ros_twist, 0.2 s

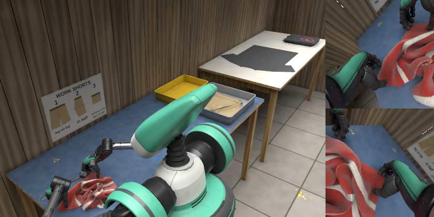R 614 -35 23, 0 0 -100, 95 30 0, 47, tips 15 16 125, 21 78 125, 4 78 125, -13 79 121, -27 80 110. L 578 162 26, 1 0 -100, -98 18 -1, 47, tips 15 -16 124, 21 -78 126, 4 -78 125, -12 -78 122, -28 -80 109. Base. Camera -384 581 1035, 56 -67 -50, -77 -63 -3

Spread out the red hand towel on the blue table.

right_twist: {linear: {x: -0.002, y: -0.003, z: -0.014}, angular: {x: 0.00, y: 0.00, z: 0.00}}
right_gripper: {position: 0.047}
right_thumb: {thumb_x: 0.000, thumb_y: 0.000, thumb_z: 0.000}
right_index: {index_x: 0.000, index_y: 0.000, index_z: 0.000}
right_middle: {middle_x: 0.000, middle_y: 0.000, middle_z: 0.000}
right_ring: {ring_x: 0.000, ring_y: 0.000, ring_z: 0.000}
right_little: {little_x: 0.000, little_y: 0.000, little_z: 0.000}
left_twist: {linear: {x: -0.002, y: -0.004, z: -0.012}, angular: {x: 0.00, y: 0.00, z: 0.00}}
left_gripper: {position: 0.047}
left_thumb: {thumb_x: 0.000, thumb_y: 0.000, thumb_z: 0.000}
left_index: {index_x: 0.000, index_y: 0.000, index_z: 0.000}
left_middle: {middle_x: 0.000, middle_y: 0.000, middle_z: 0.000}
left_ring: {ring_x: 0.000, ring_y: 0.000, ring_z: 0.000}
left_little: {little_x: 0.000, little_y: 0.000, little_z: 0.000}
cmd_vel: {linear: {x: 0.000, y: 0.000}, angular: {z: 0.00}}
